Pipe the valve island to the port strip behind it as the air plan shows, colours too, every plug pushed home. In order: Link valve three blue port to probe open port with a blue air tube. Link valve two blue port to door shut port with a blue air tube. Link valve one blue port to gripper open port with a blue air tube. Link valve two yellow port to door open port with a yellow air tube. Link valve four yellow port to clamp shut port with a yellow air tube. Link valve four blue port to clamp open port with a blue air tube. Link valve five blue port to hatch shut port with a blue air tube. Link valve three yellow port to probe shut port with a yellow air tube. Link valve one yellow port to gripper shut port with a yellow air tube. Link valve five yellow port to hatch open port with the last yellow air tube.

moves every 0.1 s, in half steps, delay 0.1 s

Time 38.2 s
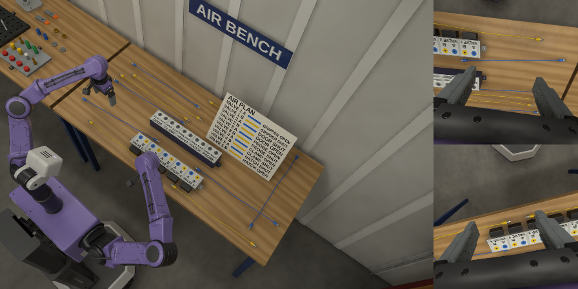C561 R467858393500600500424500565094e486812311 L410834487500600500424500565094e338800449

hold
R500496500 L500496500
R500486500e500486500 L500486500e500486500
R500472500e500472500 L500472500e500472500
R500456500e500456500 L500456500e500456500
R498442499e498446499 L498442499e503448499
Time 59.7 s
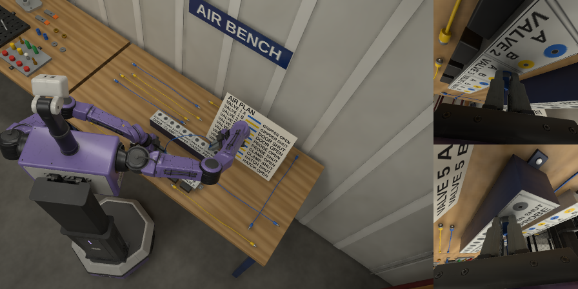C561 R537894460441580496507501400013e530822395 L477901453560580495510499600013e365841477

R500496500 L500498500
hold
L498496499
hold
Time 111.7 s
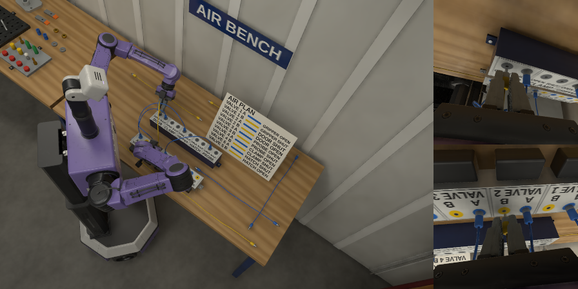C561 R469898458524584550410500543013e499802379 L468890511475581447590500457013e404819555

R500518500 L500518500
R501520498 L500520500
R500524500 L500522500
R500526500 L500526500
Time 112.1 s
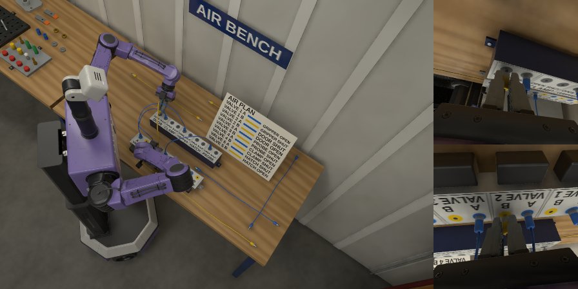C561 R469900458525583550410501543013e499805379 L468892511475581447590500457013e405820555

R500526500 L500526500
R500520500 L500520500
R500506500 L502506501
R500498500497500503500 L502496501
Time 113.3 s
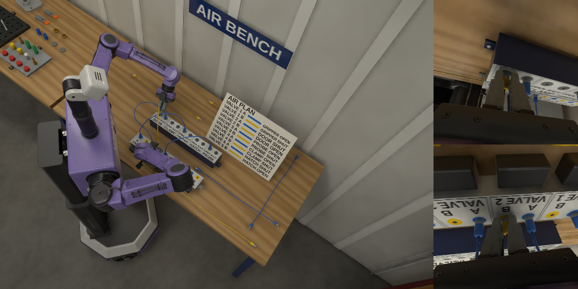C561 R469901458524583550410500543013e499805379 L468894510474581447590500457013e405820555

hold
hold
hold
hold
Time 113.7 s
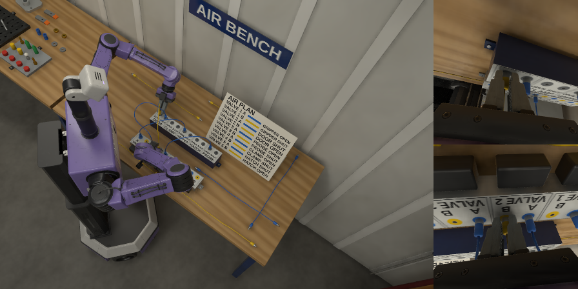C561 R469901458524583550410500543013e499805379 L468894510474581447590500457013e405820555

R498496499500500500513 L502496501500500500513
hold
R499498497
hold
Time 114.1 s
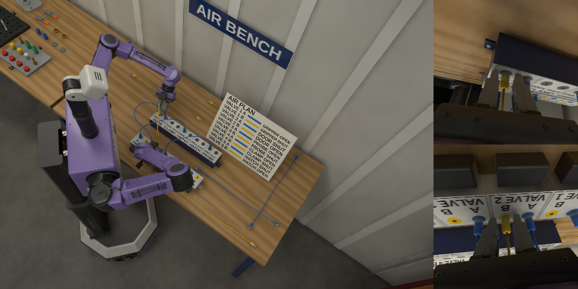C561 R469901458524583550410500543026e499805379 L468893511474581447590500457026e405820555

hold
R499488493 L502486505
R493466484 L507462516499498504500
R488442476 L512438524496492511500
R484428470499500502500 L514424529494482521500
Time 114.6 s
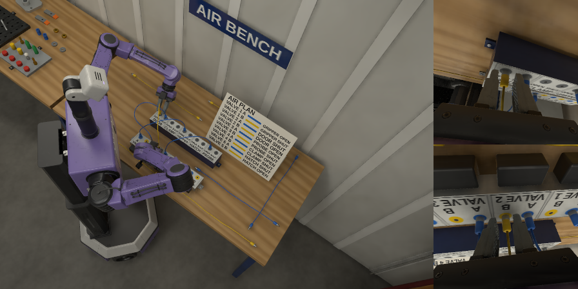C561 R469899457524584550410500543026e499803378 L469891512474581447590501457026e405819555

R483432472496500505500 L516426526491476529500
R486446475493500506504 L515436523490472535504
R488464482493500508500 L515450517488470536500
R490476487490500509500 L512460513489470539500e522500500
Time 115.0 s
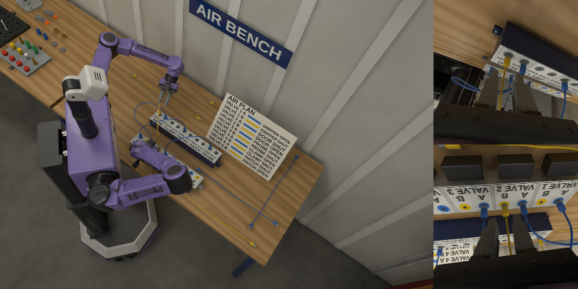C561 R466888453522585548410499543029e497793373 L471879516470575440594511467030e407817555

R491488490489500511500 L512470509487468538500
R492494493489500511500 L512476507490468537500
R494500493489500511500 L514480503488468536500
R493502495489498511500 L514484503490468537500
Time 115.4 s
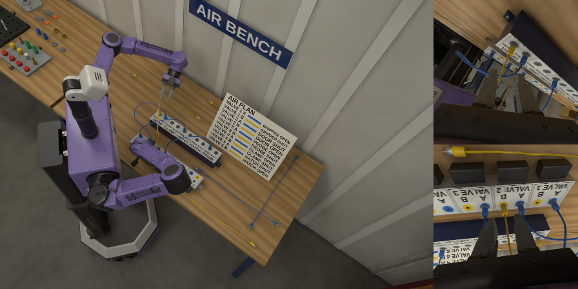C561 R465885451518588544410497543030e496789371 L473874518467563430594530483030e410817555

R493506495487498512500 L514486501488468536500
R495508496487498512500 L516488502488468536500
R494508498487500512500 L516492502488468536500
R494510498489500513500 L516494502490468537500
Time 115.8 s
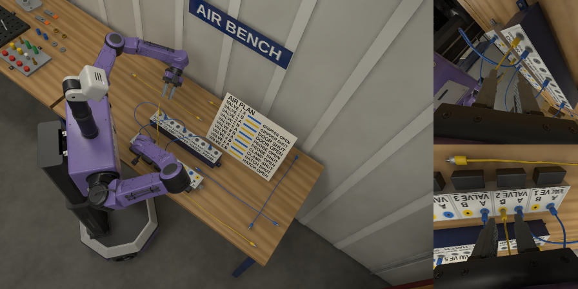C561 R464886450512592537410494543030e495787372 L476871518469552420588548497030e413817554

R494510498489500513500 L517496500490468537500
R495510496489498513500 L519494501490468537500
R495510496489498513500 L519496501488468536500
R493508497489498513500 L521498502489468534500
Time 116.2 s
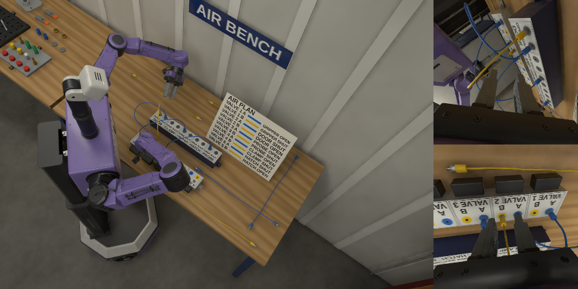C561 R463888450505595531410490543030e495787373 L478870519475541412575566509030e415818554

R494508498489500511500 L521500502489468534500
R494506498489500511500 L523500503490468537500
R495506496489500511500 L525500503490468537500
R495504496492500510500 L525502501488468536500
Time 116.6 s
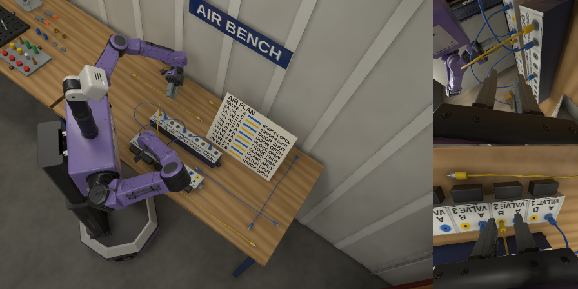C561 R462889449498597524411487544030e495789374 L482870519485529406555582517030e416819554

R495504496492500510500 L525504501488468536500
R495502496492500510500 L526504504488468536500
R495500496492500510500 L528504505488468536500
R496498494493500508500 L528504505488468536500
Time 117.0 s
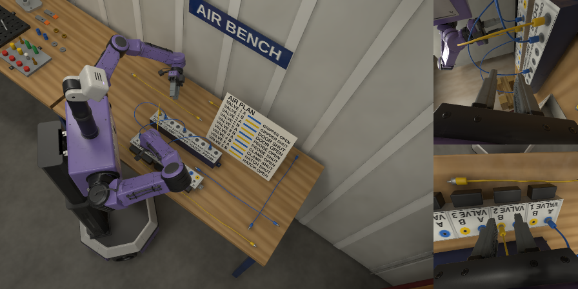C561 R461890448493598520412484544030e496790374 L486870519496522403536591519030e416820554

R496496494493500508500 L530506506489468539500e491514501
R496496494493500508500 L530506506489468539500e488510502
R495496496 L526506506490474530500
hold
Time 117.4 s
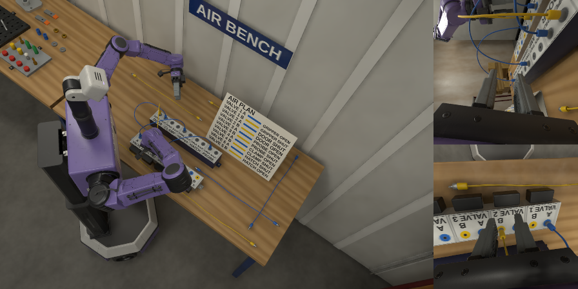C561 R461889448488598516412482545030e496791374 L491871520510516402512598517030e416821554

hold
R501500498
hold
hold
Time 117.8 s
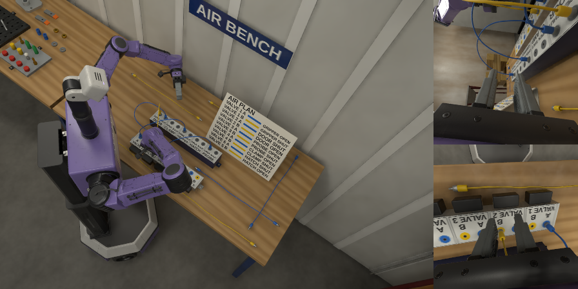C561 R460889447487598515413482545030e496792373 L493872521515514402504599515030e415822554

hold
L503500499499498502500
R499496497499500502500 L510502502497490512500
R497494497498500506500 L520504504493482523500
R496490494496502505500 L529506507489474532500
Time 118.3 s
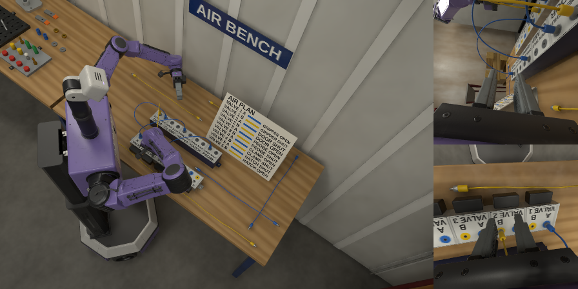C561 R460889447487598514413481545030e497792373 L494872521517514402500599514030e415822554

R496490494495502507500 L534508507488470536500
R499488493 L536510508487470538500
R498488495498502506500 L535510510487470538500
R499486493 L537510510487470538500
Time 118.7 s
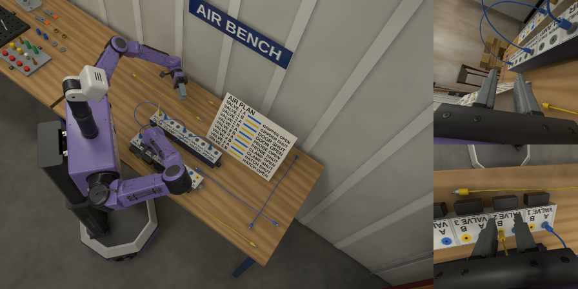C561 R460887446484598512414480546030e497792372 L499873522530512405479598505030e415822554

R499484493499502504500 L537510510487468538500
R499484493499502504500 L538510513487468538500
R498482495 L538512513488470536500
R500482496501502503500 L539512516488470536500
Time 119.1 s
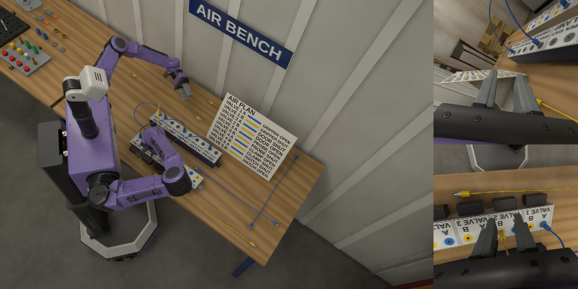C561 R459885445482598512415478548030e497791370 L505875524544513411458590493030e414822554

R500480496501502503500 L540512514488470536500
R500480494 L542512514487470538500
R500480494502502501500 L541512516487470538500
R504478495504504500500 L542512519487470538500
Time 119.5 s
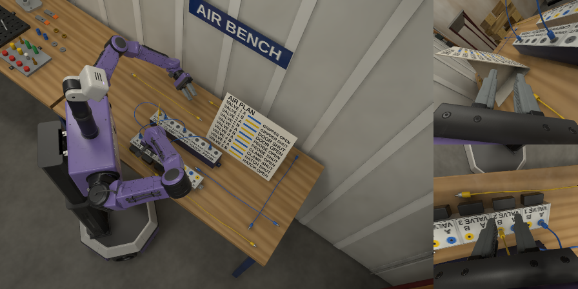C561 R459881444480597513416477548030e496789368 L512877527555517418442579478030e415821554

R505476498 L544510520487470538500
R505474498505504498500e498492478 L546512520487470538500
R506474500505504498500 L548512521487470538500
R509474499508504497500 L549514524487468538500
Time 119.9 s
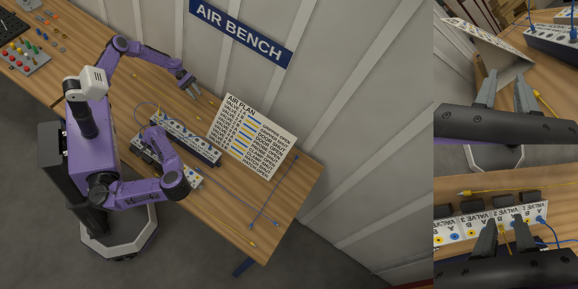C561 R460877444482597516417476550030e496787364 L520879530564525427431560460030e417819553

R510472502509504495500 L549514524487470538500
R510470502511504494500 L547514527488470536500
R510468502512504492500 L549514528488470536500
R514468503514506493500 L548516530486470535500
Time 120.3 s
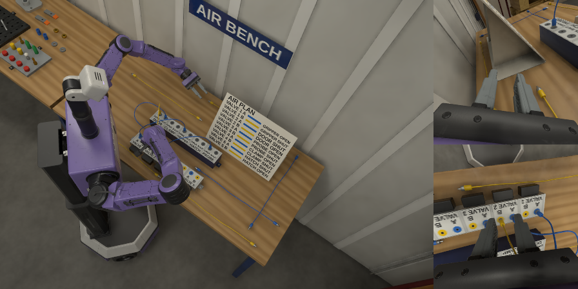C561 R462873444485597521417476550030e495785361 L527882534569533435428544446030e421818552

R516468504514506491500 L551516529485470537500
R515470506514506491500 L549520528487470538500
R515470506513504490500 L549524528487470538534
R513472505512504492500e492490477 L543532528487470538500
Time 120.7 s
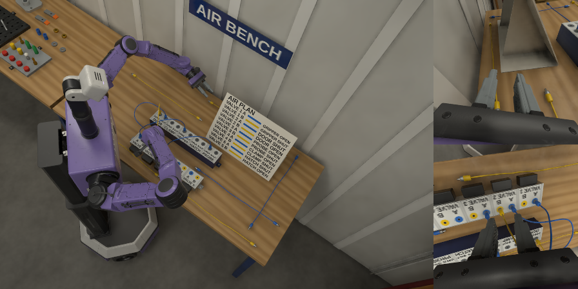C561 R464868445490595529417476551030e493782356 L536885539571543444431524431030e428816550

R513474505511504494500e494494478 L537540526488470536500e548502476
R509480504509504495500e496496483 L527554519491472533500e544512477
R507486503 L519564512493476527500
R504492501503502497500 L510562506494484519500
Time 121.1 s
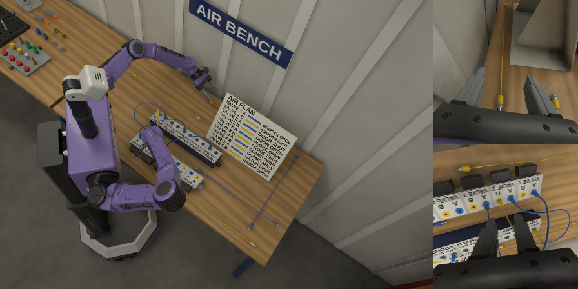C561 R466864446495594535418476551030e491780352 L541892543570553452440505420064e436816546

L505552504
L501532503
L499516502501498503500
hold
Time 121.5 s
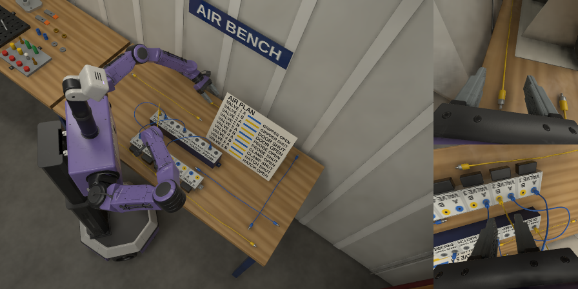C561 R466863446496593536418477552030e491780352 L542900543568557454445500417064e441820543

hold
hold
L496518499500502500466
L494538500
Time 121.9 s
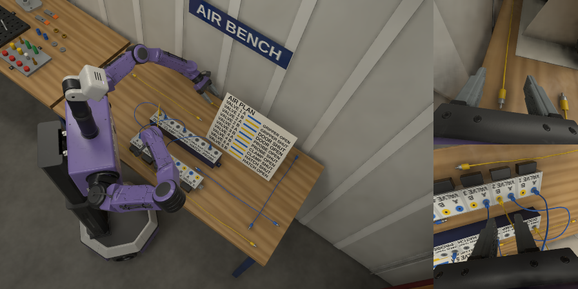C561 R466863446496593536418477552030e491780352 L542900543568558455445500417064e441820543

L494552500
L496552500500502500500
L497546501
L497538501
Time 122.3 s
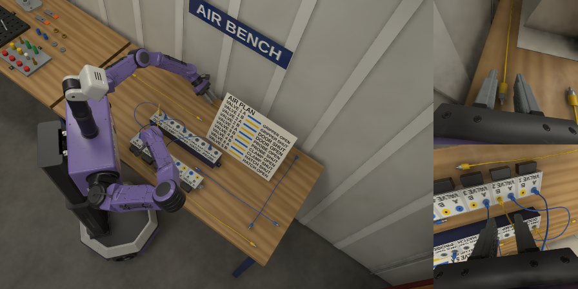C561 R466863446496593536418477552030e491780352 L541909544567558454444500417030e443827541

L498524499
hold
hold
L500502500500500500470
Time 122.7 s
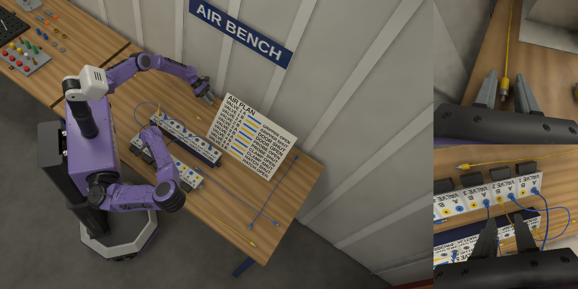C561 R466863446496593536418477552030e491780352 L541911544568557454444500417030e444829540

hold
hold
hold
hold
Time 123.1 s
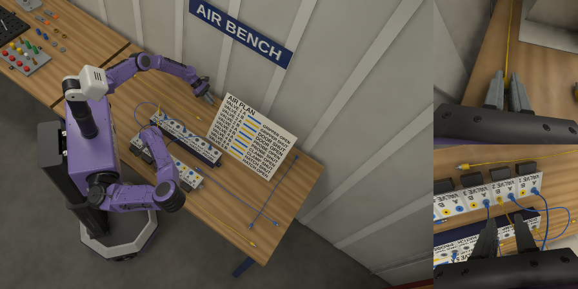C561 R466863446496593536418477552030e491780352 L541911544568557454443500418013e444829540

L501492498
L501482498
L500472500
L500468500
hold
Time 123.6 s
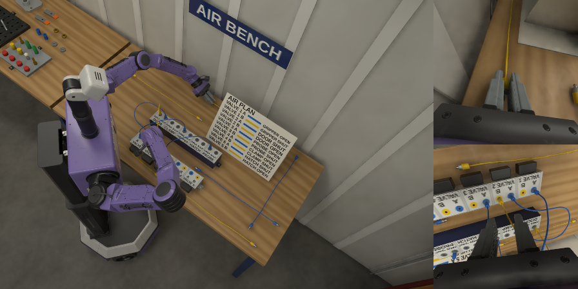C561 R467863446496593536418477552030e491780352 L541909544567558454444500417013e443826542

L500486500
L500496500
hold
hold
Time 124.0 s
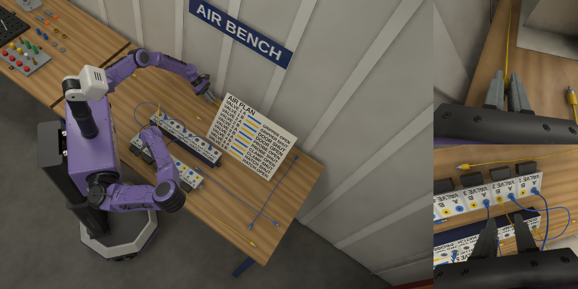C561 R466863446496593536418477552030e491780352 L541906544567558454444500417013e442825542

hold
L480494512
L459488527
L433478549500498500500
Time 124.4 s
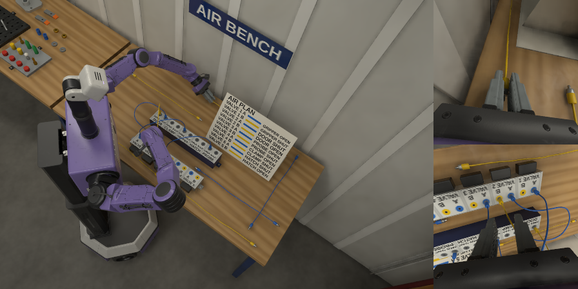C561 R467863446496593536418477552030e491780352 L540906544568558454444500417013e442825542

L417470562500498500500
L407466577498496499500
R500498500 L403470586498494499500
R500498500 L398480589498494499500
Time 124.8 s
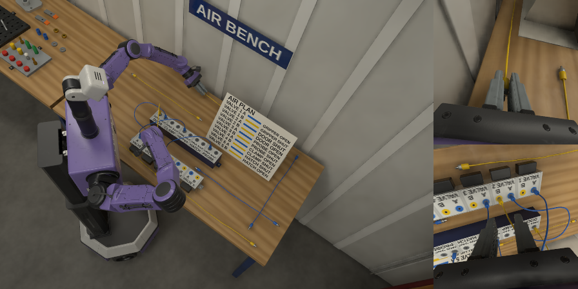C561 R466863446496593536418477552030e491780352 L527901555569557455445500416013e431819549

L394492587500494500500
L389504585
L387508584500496500500
L385510583500496500500
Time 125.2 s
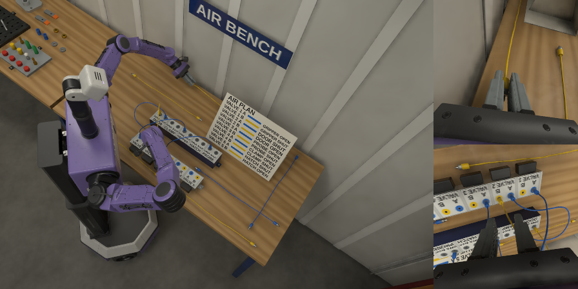C561 R466863446496593536418476552030e491780352 L509900569570557458448500415013e418817553

L386512582499494502500
L385514579
L385514579500496500500
L383512578500496500500
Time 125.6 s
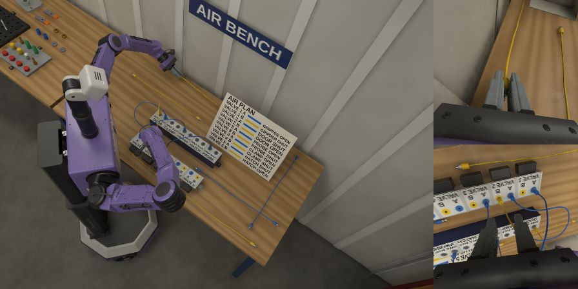C561 R466863446496593536418477552030e491780352 L491902583571557459451500413013e408819555

L381512577
R500502500 L380510575500496500500
L378510568
L375506554
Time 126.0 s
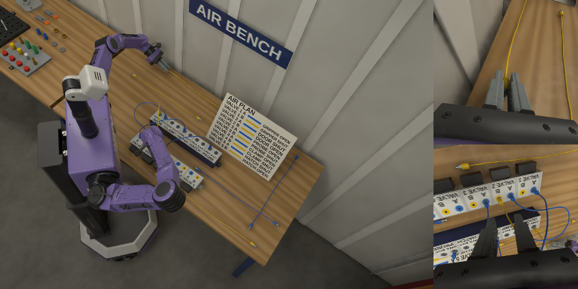C561 R466863446496593536418477552030e491780352 L471904595572557461453500412013e403823555

R500502500 L372506535
R500504500 L374512508500502500500
L382520483
R498502499 L399526468
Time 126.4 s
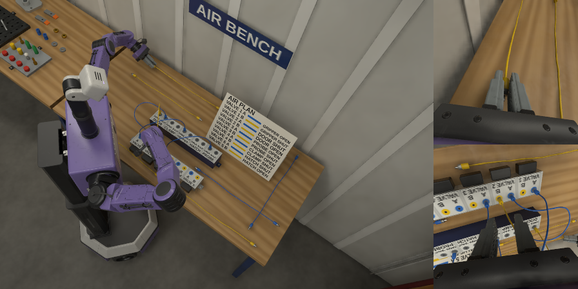C561 R466863446496593536418477552030e491780352 L450906601572557461453500412013e399826555

L420526468
L439524474
L455518482
L472512489
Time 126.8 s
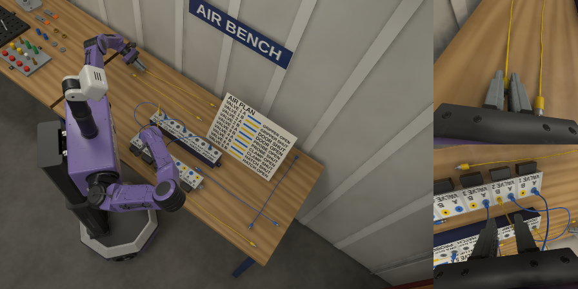C561 R466863446496593536418477552030e491780352 L437910596572557461452500412013e389824554

hold
hold
hold
hold
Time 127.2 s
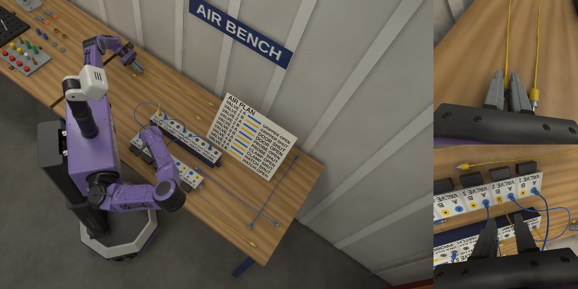C561 R466864446496593536418477552030e491780352 L434911595572557461452500412013e388824554

L500500500500500500513
hold
hold
hold
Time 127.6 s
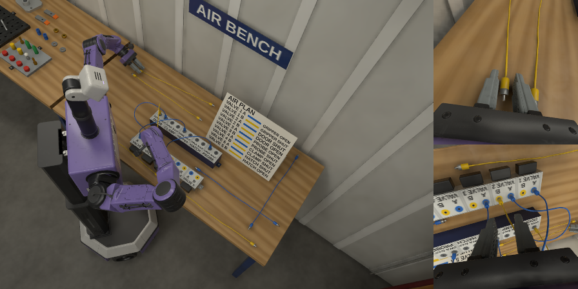C561 R466864446496593536418477552030e491780352 L434911595572557461452500412026e388824554

R500500500500500500496 L501496498
R501500498497498501500 L503478499500498500500
R503498497494496500500 L505458498500492500500
R510492491486488499500 L513442494500478500500
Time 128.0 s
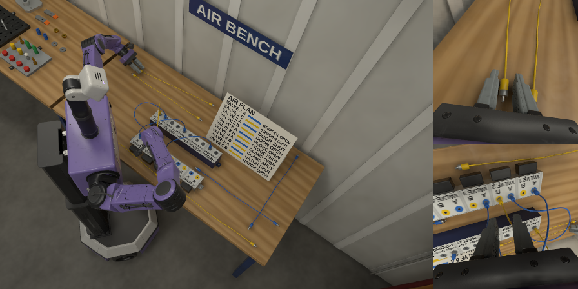C561 R466864446495594535417477551026e491780352 L435910595572557461452500412026e387824553

R519484486475482497500 L526436489500466500500
R532476480468476498500 L539440483502458501500
R542470476464474499504 L552452478502452501504
R550466472464472499500 L560466472502450501500
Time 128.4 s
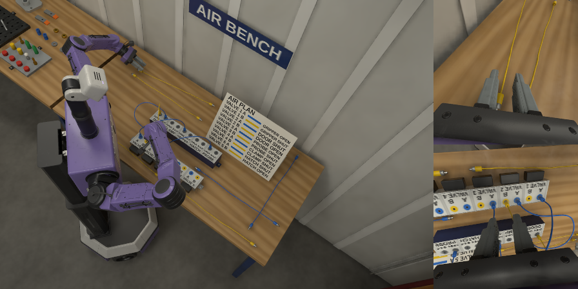C561 R470861444494597522412484546026e491779354 L439901593578557475470499405026e368820547

R555462470464472499500e496492520 L565476466501450503500
R558458469466472499500e496492522 L567484462501450503500
R559458470466474499500e495490524 L568488458501448503500
R564462469467474497500e493488527 L571492457502448501500
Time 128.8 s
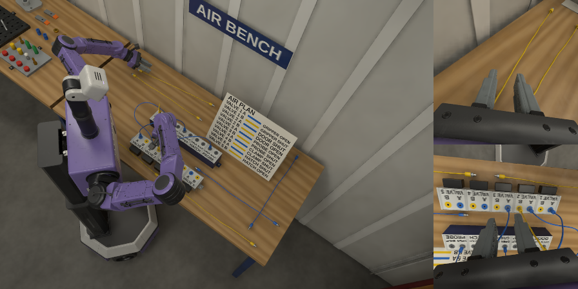C561 R479855439493600501406493533030e490778357 L450897587581559498498500400030e358814541

R566466468467476497500 L572494455500448500500
R568470469469476496500 L572496455500448500500
R568472469471478497500 L570498453499448502500
R563478471473480498500 L563498454501452503500
